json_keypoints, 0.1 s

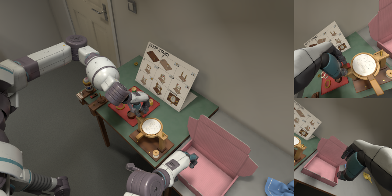R 667 -325 324, 34 3 -94, 88 34 33, 56, tips 21 20 153, 30 96 155, 6 96 154. L 648 89 205, 0 0 -100, -90 -44 0, 15, tips 22 -39 153, 34 -74 155, 9 -75 154. Base. Camera 430 -628 1164, 22 62 -75, 93 -36 -3
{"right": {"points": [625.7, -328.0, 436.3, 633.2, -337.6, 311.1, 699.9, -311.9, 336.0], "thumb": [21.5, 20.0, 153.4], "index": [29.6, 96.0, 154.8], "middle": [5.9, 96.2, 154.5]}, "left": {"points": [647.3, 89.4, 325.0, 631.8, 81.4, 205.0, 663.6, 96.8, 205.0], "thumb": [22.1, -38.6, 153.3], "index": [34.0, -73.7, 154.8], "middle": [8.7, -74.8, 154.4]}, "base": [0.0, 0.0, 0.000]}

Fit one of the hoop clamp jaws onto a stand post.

{"right": {"points": [625.8, -327.9, 436.3, 633.4, -337.4, 311.1, 699.8, -311.9, 335.9], "thumb": [21.5, 20.2, 153.4], "index": [29.6, 96.2, 154.8], "middle": [5.9, 95.7, 154.5]}, "left": {"points": [649.7, 89.9, 320.8, 639.1, 85.2, 200.9, 657.4, 94.1, 200.7], "thumb": [23.5, -49.8, 150.3], "index": [33.1, -68.3, 152.9], "middle": [8.3, -69.6, 152.4]}}
